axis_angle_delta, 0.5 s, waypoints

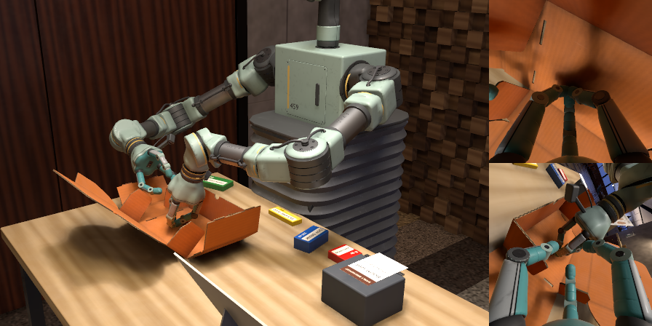R 498 -101 99, -3 94 -33, 88 18 43, 43, tips 0 -29 146, 26 15 146, -26 15 146. L 517 -28 16, 14 -36 -92, -81 50 -32, 0, tips 0 2 144, 4 -6 147, -6 -6 145. Base. Camera 1166 1147 657, -56 -76 -34, -80 60 -1

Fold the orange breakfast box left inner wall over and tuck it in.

right position: 0.3 0.1 2.7; rotation: 0.99 0.11 -0.11 4.0; gripper: 7.5; thumb: 0.0 -3.0 0.1; index: 0.7 0.4 0.0; middle: -0.8 0.5 0.0
left position: 0.0 0.0 -0.8; rotation: 0.60 0.79 -0.10 0.4; gripper: 4.1; thumb: 0.0 -2.4 -1.7; index: -3.3 2.3 -3.3; middle: 3.1 2.0 -2.9
base: 0.0 0.0 0.0
